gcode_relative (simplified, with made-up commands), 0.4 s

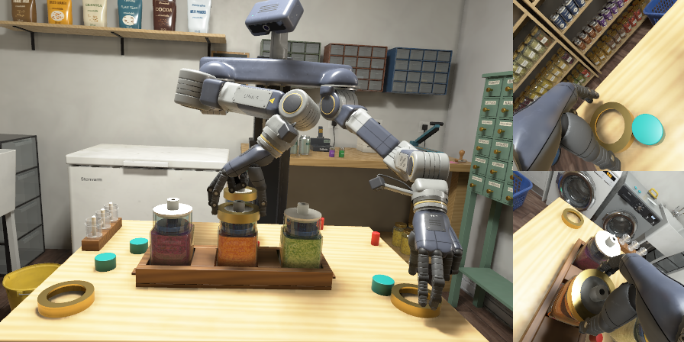R 580 -121 967, 1 0 -100, -8 -100 0, 82, tips 15 -2 125, 23 96 126, 5 95 126, -10 43 56, -22 42 51. L 687 226 863, 0 0 -100, -97 25 0, 96, tips 15 12 123, 24 -106 124, 6 -106 125, -10 -40 66, -21 -40 59. Base. Camera 1277 -132 1187, -98 6 -19, 5 100 5

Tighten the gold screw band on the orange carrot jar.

T1 G91 G1 X0.0 Y0.0 Z0.0 A-0.2 B0.1 C4.5 S89.4
T1 M100 (thumb) -1.9 -24.7 -1.4
T1 M100 (index) 0.7 15.6 -1.4
T1 M100 (middle) -0.3 14.5 0.0
